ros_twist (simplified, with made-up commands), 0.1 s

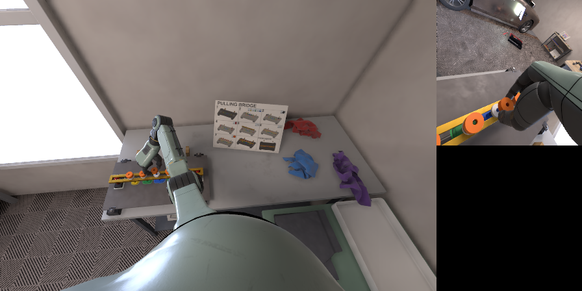R 493 412 151, -1 3 -100, -80 60 2, 15, tips 21 32 148, 21 78 150, 8 54 76, -14 51 68. Base. Head 10 53. Camera 103 13 948, 60 11 -80, 17 -98 0

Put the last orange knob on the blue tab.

twist: {linear: {x: 0.000, y: 0.004, z: -0.042}, angular: {x: 0.00, y: 0.00, z: 0.00}}
gripper: {position: 0.000}
thumb: {thumb_x: 0.000, thumb_y: 0.000, thumb_z: 0.000}
index: {index_x: 0.000, index_y: 0.000, index_z: 0.000}
middle: {middle_x: 0.000, middle_y: 0.000, middle_z: 0.000}
ring: {ring_x: 0.000, ring_y: 0.000, ring_z: 0.000}
cmd_vel: {linear: {x: 0.000, y: 0.000}, angular: {z: 0.00}}
head: {pan: 0.00, tilt: 0.00}
